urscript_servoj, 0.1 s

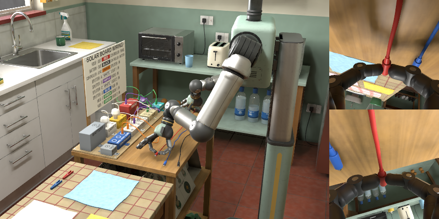R joints -16 41 -21 115 4 -95 40, 362 -410 36, 10 -52 -85, 97 -15 21, 6, tips 0 -15 128, 23 95 136, 0 9 130, -23 92 138. L joints 23 26 -68 100 19 -107 39, 448 169 36, 22 48 -85, -98 10 -20, 6, tips 0 15 129, 23 -91 138, 0 -9 131, -23 -90 138. Torso joints 852. Base. Camera 21 1805 947, 21 -90 -37, -97 -23 1
servoj([-0.2739, 0.7211, -0.3600, 2.0141, 0.0717, -1.6550, 0.7048]) # right
rq_move(243) # right
set_thumb([0.000, -0.015, 0.128]) # right
set_index([0.023, 0.095, 0.136]) # right
set_middle([0.000, 0.009, 0.130]) # right
set_ring([-0.023, 0.092, 0.138]) # right
servoj([0.4015, 0.4473, -1.1867, 1.7526, 0.3331, -1.8700, 0.6825]) # left
rq_move(243) # left
set_thumb([0.000, 0.015, 0.129]) # left
set_index([0.023, -0.091, 0.138]) # left
set_middle([0.000, -0.009, 0.131]) # left
set_ring([-0.023, -0.090, 0.138]) # left
set_torso([0.852])
set_base([0.000, 0.000, 0.0000])

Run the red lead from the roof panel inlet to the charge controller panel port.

servoj([-0.2754, 0.7219, -0.3604, 2.0140, 0.0724, -1.6534, 0.7056]) # right
rq_move(251) # right
set_thumb([0.000, -0.013, 0.127]) # right
set_index([0.023, 0.096, 0.135]) # right
set_middle([0.000, 0.007, 0.129]) # right
set_ring([-0.023, 0.091, 0.138]) # right
rq_move(255) # left
set_thumb([0.000, 0.012, 0.128]) # left
set_middle([0.000, -0.005, 0.128]) # left
set_base([0.000, 0.000, 0.0003])
